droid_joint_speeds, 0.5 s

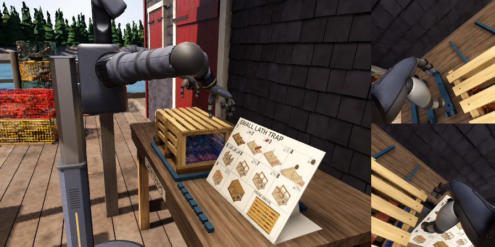R joints 108 60 -110 128 58 -68 76, 494 -209 274, 2 0 -100, 100 2 2, 70, tips 15 5 124, 23 90 125, 6 89 125, -10 40 66, -21 39 59. L joints 107 61 -107 123 60 -68 71, 512 232 278, 0 0 -100, -100 -2 0, 69, tips 15 -5 124, 24 -88 125, 6 -89 125, -10 -40 66, -21 -39 59. Torso joints 820. Base. Camera -2 -1225 545, 31 91 -27, 95 -32 2

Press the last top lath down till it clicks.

[0.17, 0.50, 0.08, -0.11, 0.34, 0.02, -0.67, 0.27, 0.000, 0.000, 0.000, 0.000, 0.000, 0.000, 0.000, 0.000, 0.000, 0.000, 0.000, 0.000, 0.000, 0.000, 0.000, 0.15, 0.56, 0.06, 0.01, 0.27, 0.06, -0.66, 0.27, 0.000, 0.000, 0.000, 0.000, 0.000, 0.000, 0.000, 0.000, 0.000, 0.000, 0.000, 0.000, 0.000, 0.000, 0.000, -0.002, 0.000, 0.000, 0.000]
